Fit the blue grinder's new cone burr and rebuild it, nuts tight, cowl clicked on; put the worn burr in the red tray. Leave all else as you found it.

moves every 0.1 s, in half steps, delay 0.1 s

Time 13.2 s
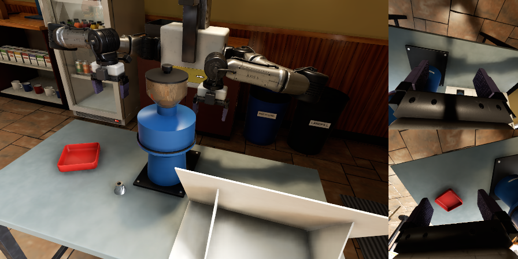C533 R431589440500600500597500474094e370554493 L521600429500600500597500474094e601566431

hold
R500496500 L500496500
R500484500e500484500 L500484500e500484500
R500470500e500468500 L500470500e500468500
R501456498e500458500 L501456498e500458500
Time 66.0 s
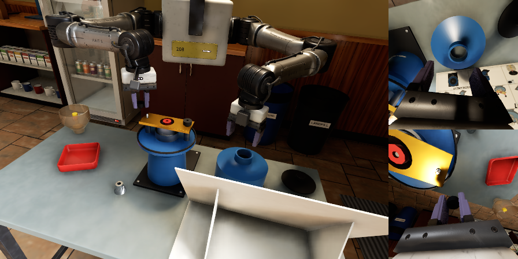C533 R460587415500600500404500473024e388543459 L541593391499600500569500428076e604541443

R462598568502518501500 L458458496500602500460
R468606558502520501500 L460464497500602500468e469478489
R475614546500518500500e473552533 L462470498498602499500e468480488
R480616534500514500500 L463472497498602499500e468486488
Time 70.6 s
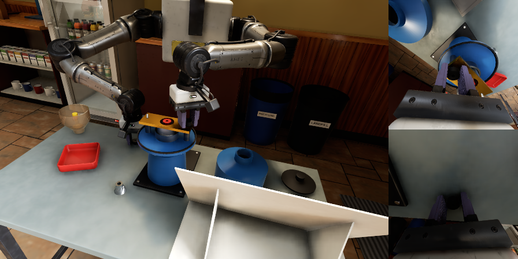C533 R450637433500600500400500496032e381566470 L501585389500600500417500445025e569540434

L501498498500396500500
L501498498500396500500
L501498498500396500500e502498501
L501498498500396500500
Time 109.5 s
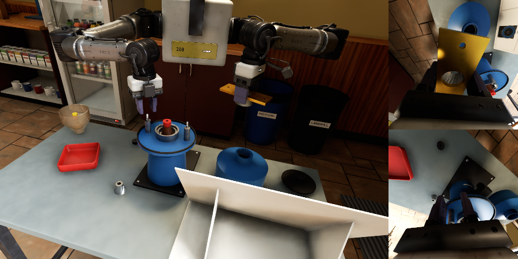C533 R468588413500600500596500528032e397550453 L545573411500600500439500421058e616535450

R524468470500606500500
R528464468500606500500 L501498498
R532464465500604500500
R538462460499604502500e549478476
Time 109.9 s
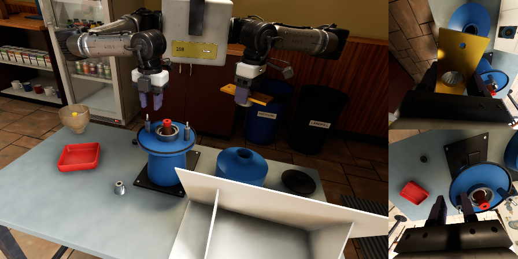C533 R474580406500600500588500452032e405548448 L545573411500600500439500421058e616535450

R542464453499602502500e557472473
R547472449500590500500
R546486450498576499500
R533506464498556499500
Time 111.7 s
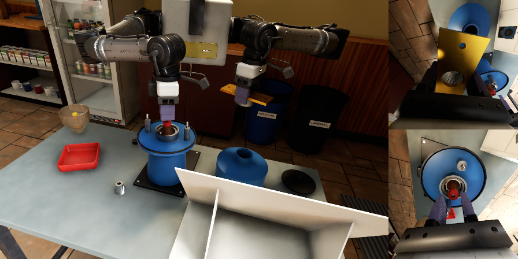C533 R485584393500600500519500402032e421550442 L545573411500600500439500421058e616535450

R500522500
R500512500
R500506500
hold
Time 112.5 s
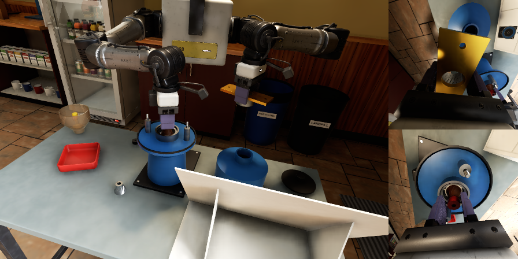C533 R485589393500600501519501402031e421551442 L545573411500600500439500421058e616535450

hold
hold
hold
hold
hold
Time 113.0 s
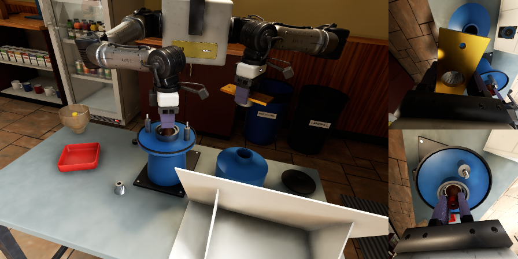C533 R485589393500600500518500402022e421551443 L545573410500600500439500421058e616535450

R500500500500474500500e498490499
R500500500500446500500
R500500500500420500500
R500500500500406500500
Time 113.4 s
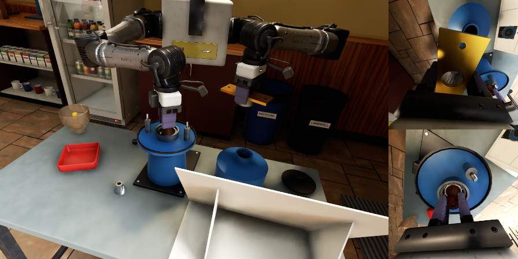C533 R485589393500600500552500414022e421550442 L545573410500600500439500421058e616535450

R500500500500398500500
R500500500500396500500e497492501
R500500500500396500500
R500500500500396500500
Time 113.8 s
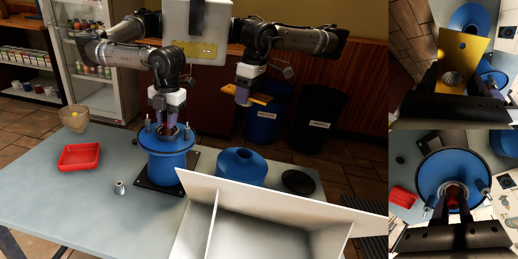C533 R485589393500600500597500474022e421549442 L545573410500600500439500421058e616535450

R500500500500396500500
R500500500500398500500e497492501
R500500500500396500500
R500500500500396500500
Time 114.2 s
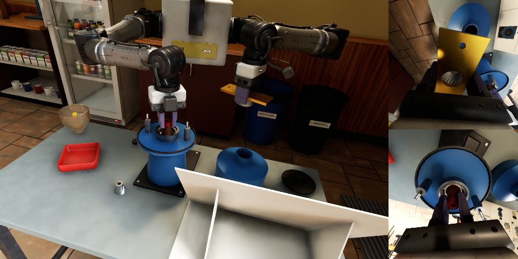C533 R485589393500600500587500549022e421548442 L545573410500600500439500421058e616535450

R500500500500396500500
R500500500500396500500e497492501
R500500500500396500500
R500500500500396500500
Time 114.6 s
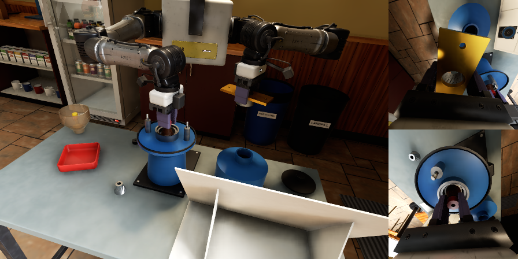C533 R485589393500600500528500596022e421547442 L545573410500600500439500421058e616535450

R500500500500396500500
R500500500500396500500e497492501
R500500500500396500500
R499500502500398500500
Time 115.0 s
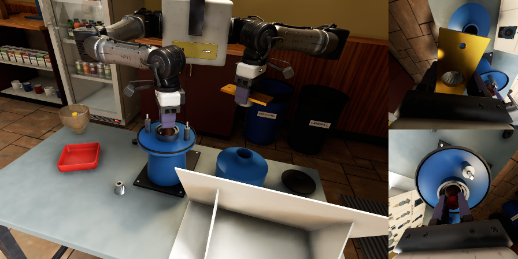C533 R485588393500600500453500588022e421546442 L545573410500600500439500421058e616535450

R500500500500396500500
R500500500500396500500
R500500500500396500500e500494500
R500500500500396500500
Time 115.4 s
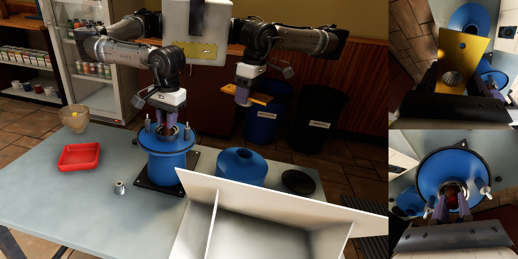C533 R485588393500600500405500530022e421546442 L545573411500600500439500421058e616535450

R500500500500396500500
R499500502500400500510
R500500500500414500500e500496500
R500500500500432500500
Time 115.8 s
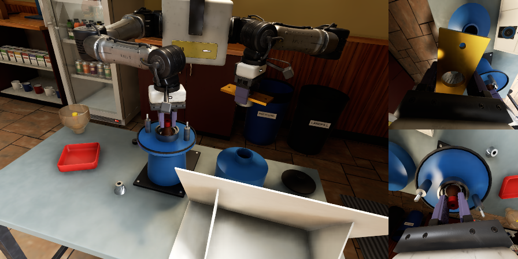C533 R485588393500600500408500460022e421545442 L545573410500600500439500421058e616534450

R500500500500462500500
hold
R500500500500498500500
hold
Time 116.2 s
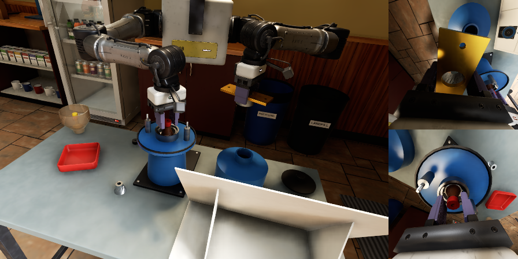C533 R485589393500600500417500445032e420545442 L545573411500600500439500421058e616534450

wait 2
R500498500500528500500
R500498500500558500500
R501500498500584500500e500498500
R501500498500602500500
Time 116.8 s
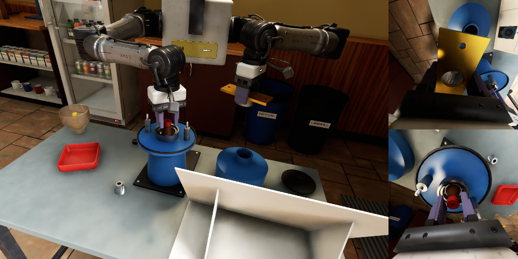C533 R485588393500600500404500471032e420545442 L545573411500600500439500421058e616534450

R500498500500610500500
R500500500500612500500e500502500
R500502500500612500500
R500500500500612500500
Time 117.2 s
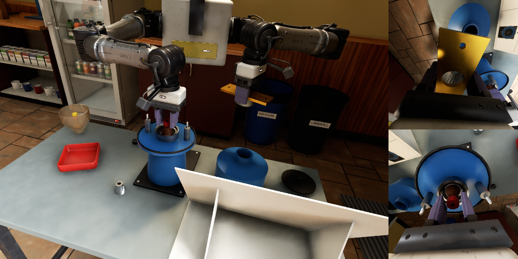C533 R485588393500600500413500550032e420546442 L545573411500600500439500421058e616534450

R500500500500612500500e500502500
R499500497500612500500
R499498497500612500500
R500500500500612500500e500502500
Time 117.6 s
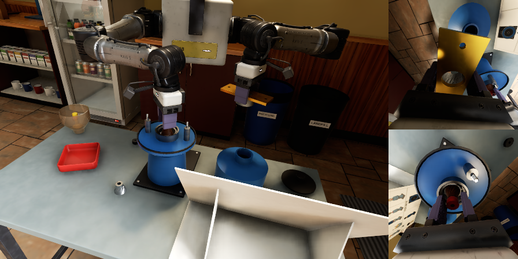C533 R485588393500600500478500598032e420547442 L545573411500600500439500421058e616534450

R502500501500612500500
R500500500500612500500
R501500498500612500500e499504502
R501500498500610500500
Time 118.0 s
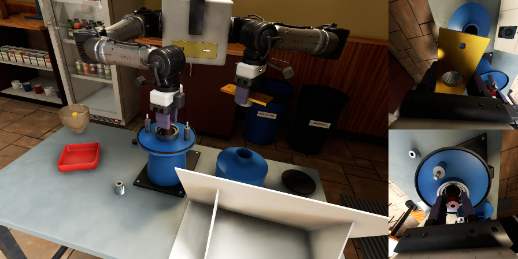C533 R485589393500600500558500581032e421547442 L545573411500600500439500421058e616534450

R500500500500610500500e500502500
R500500500500612500500
R500498500500612500500
R500500500500612500500e500500500
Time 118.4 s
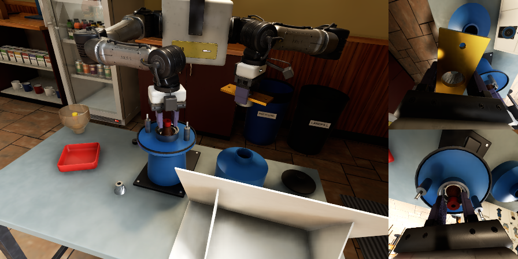C533 R485588393500600500599500512032e421549442 L545573411500600500439500421058e616535450

R501500498500612500500
R499498497500612500500
R500500500500610500500
R500500500498610499500e500508500
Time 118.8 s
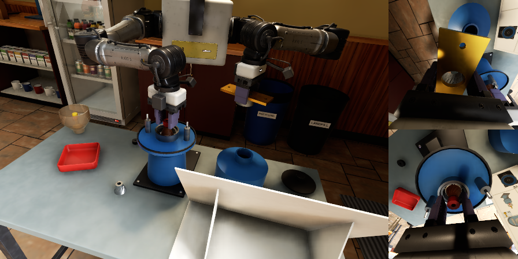C533 R485588393500600500576500435032e421550442 L545573410500600500439500421058e616535450

R500500500498612499500
R500500500500610500482e500502500
R500500500500592500500
R501500498500572500500
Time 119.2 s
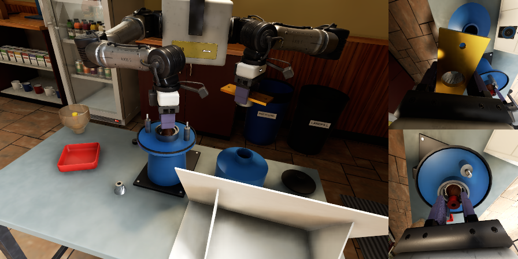C533 R485588393500600500505500400032e421550442 L545573411500600500439500421058e616535450

R500500500500540500500
R500500500500508500500
R500500500500474500500
R500500500500444500500
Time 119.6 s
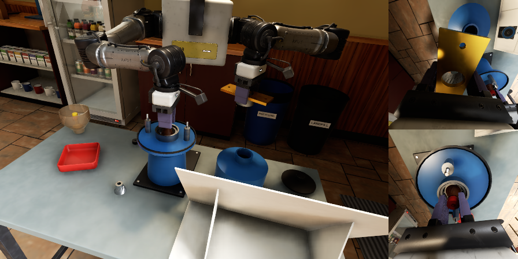C533 R485588393500600500484500401023e421551442 L545573410500600500439500421058e616535450

R500500500500418500500
R500500500500398500500e498488499
R500500500500390500500
R500500500500388500500
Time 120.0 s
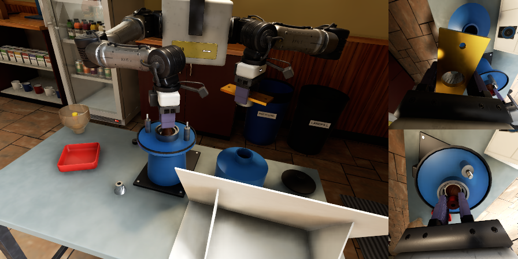C533 R485588393500600500546500411023e421549442 L545573410500600500439500421058e616535450

R500500500500388500500
R499500502500388500500e498490499
R499500502500388500500
R499500502500388500500
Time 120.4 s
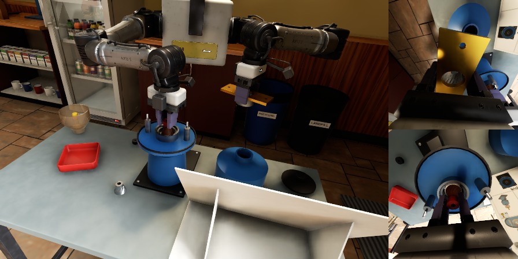C533 R485588392500600500597500475023e421548442 L545573410500600500439500421058e616535450

R499500502500390500500
R499500502500390500500
R499498502500388500500e497492501
R499498502500388500500
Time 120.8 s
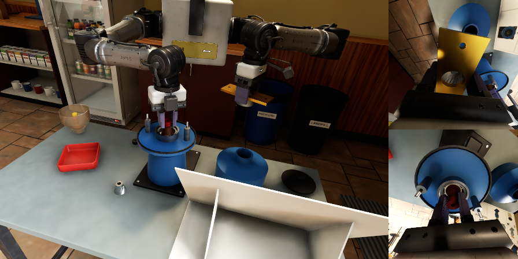C533 R486588393500600500584500554023e421548442 L545573410500600500439500421058e616535450

R499498502500388500500
R499498502500388500500e497494501
R499498502500388500500
R497498501500388500500
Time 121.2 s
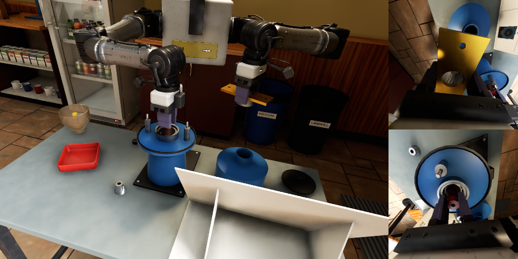C533 R486588393500600500516500599023e421547442 L545573410500600500439500421058e616534450

R497498501500388500500e497494501
R497498501500390500500
R497498501500388500500
R498498499500388500500
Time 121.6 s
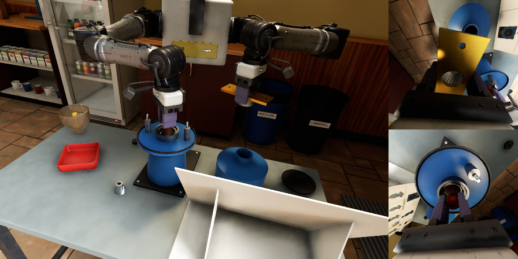C533 R486588393500600500438500578023e421546442 L545573410500600500439500421058e616534450

R498498499500388500500e497490501
R498498499500388500500
R498498499500388500500
R498498499500392500510
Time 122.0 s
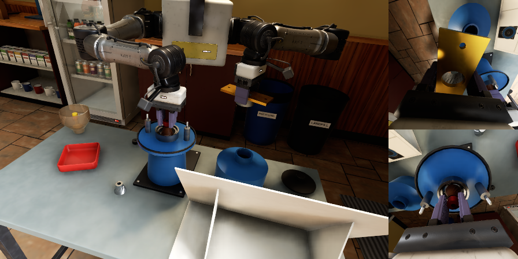C533 R485588393500600500400500506023e421545442 L545573411500600500439500421058e616535450

R498498499500408500509
R500498500500428500500e496496502
R500500500500458500500
hold
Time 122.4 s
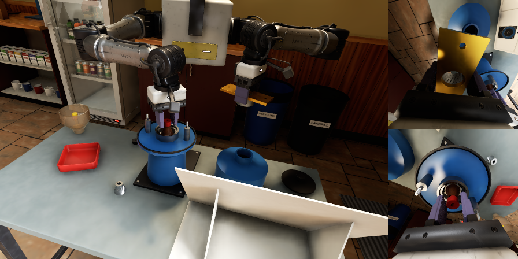C533 R485588393500600500415500447033e420545442 L545573411500600500439500421058e616534450

hold
hold
hold
hold
R501498498500528500500
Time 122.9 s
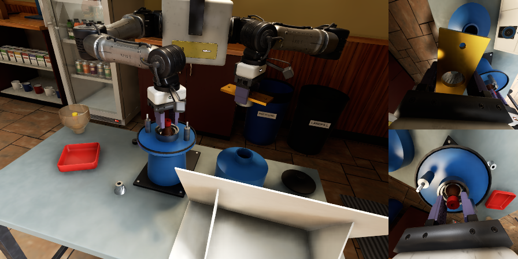C533 R485588393500600500416500445032e421545442 L545573411500600500439500421058e616535450

R500500500500558500500
R500500500500584500500e496500502
R500500500500602500500
R501500498500610500500
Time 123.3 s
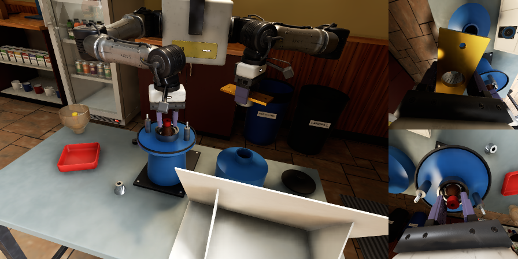C533 R485588393500600500400500500032e421545442 L545573411500600500439500421058e616534450

R500502500500612500500e501498498
R500500500500612500500
R500498500500612500500
R501498498500612500500
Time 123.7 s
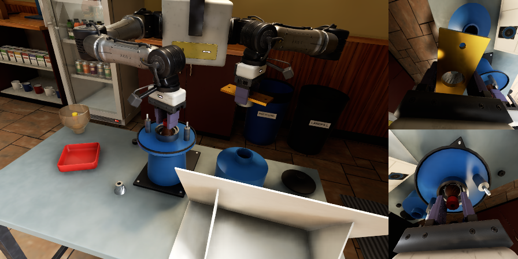C533 R485588393500600500433500574032e420545442 L545573411500600500439500421058e616535450

R501500498500610500500
R500500500500612500500e500502500
R500500500500612500500
R500500500500612500500
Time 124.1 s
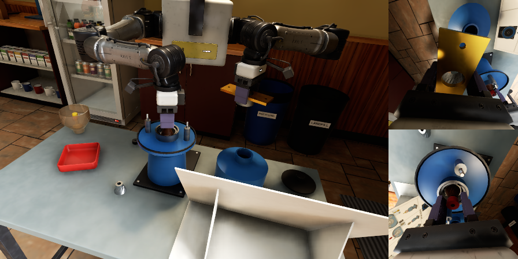C533 R485588393500600500510500600032e420546442 L545573411500600500439500421058e616535450

R500500500500610500500e500504500
R501498498500612500500
R499500497500612500500e500500500
R500500500500610500500
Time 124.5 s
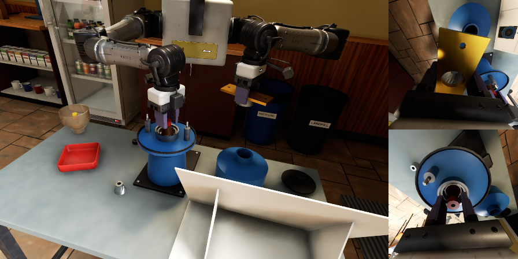C533 R485588393500600500580500560032e421547442 L545573411500600500439500421058e616535450

R500500500500612500500
R500500500500612500500
R500500500500612500500e500500500
R500500500500612500500
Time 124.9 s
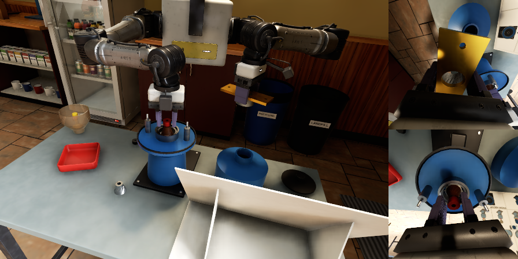C533 R485588393500600500598500481032e421548442 L545573411500600500439500421058e616535450

R501500498500612500500
R500500500500612500500
R500500500500612500500e500502500
R500500500500610500500
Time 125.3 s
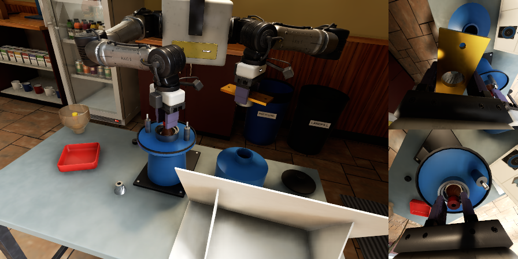C533 R485588393500600500552500414032e421549442 L545573411500600500439500421058e616535450

R501498498500608500482
R501500498500594500500
R500500500500572500500
R500500500500540500500
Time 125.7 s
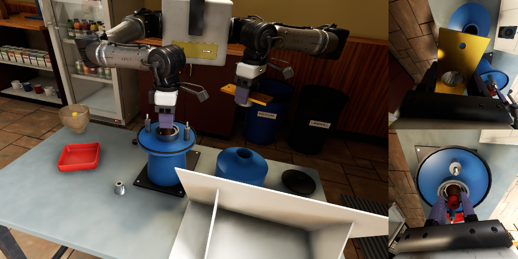C533 R485588393500600500486500401025e421551442 L545573411500600500439500421058e616535450

R500500500500510500500
R500500500500474500500e497494501
R500500500500444500500
R500500500500416500500
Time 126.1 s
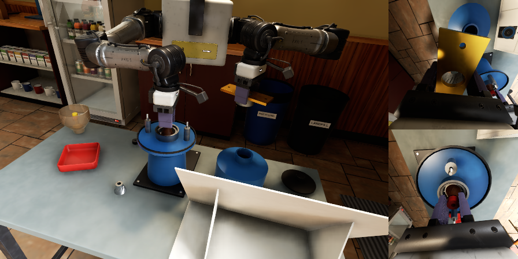C533 R485588393500600500500500400023e421550442 L545573410500600500439500421058e616535450

R500500500500396500500e498488499
R500500500500390500500
R500500500500390500500
R500500500500388500500
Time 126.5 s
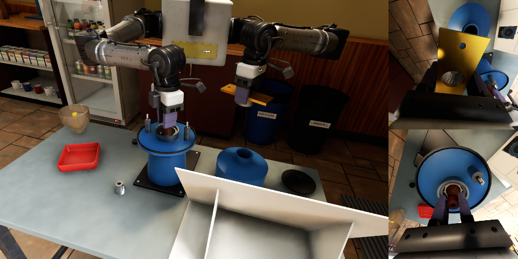C533 R485588393500600500571500430023e421549442 L545573410500600500439500421058e616535450

R499500502500388500500
R499500502500388500500e498490499
R499500502500388500500
R499500502500388500500
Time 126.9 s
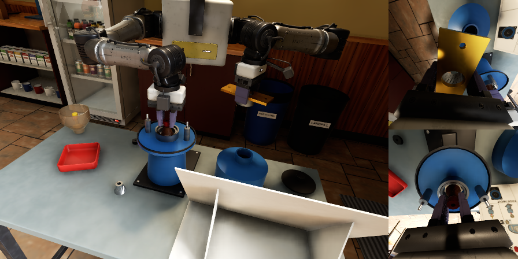C533 R485588393500600500600500506023e421548442 L545573410500600500439500421058e616535450

R499500502500388500500
R499500502500388500500e497494501
R499500502500388500500
R499500502500388500500
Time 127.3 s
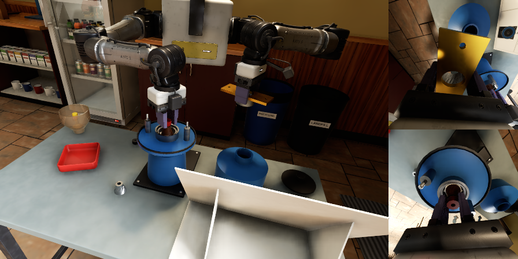C533 R486588393500600500563500578023e421547442 L545573410500600500439500421058e616535450

R499500502500388500500
R499500502500388500500e497492501
R497500501500388500500
R497500501500388500500
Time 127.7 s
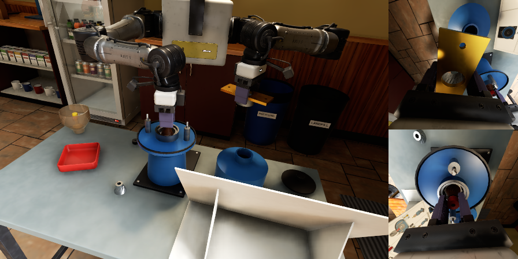C533 R486588393500600500484500599023e421546442 L545573410500600500439500421058e616535450

R497500501500390500500
R497500501500390500500e501494498
R498500499500388500500
R498500499500388500500
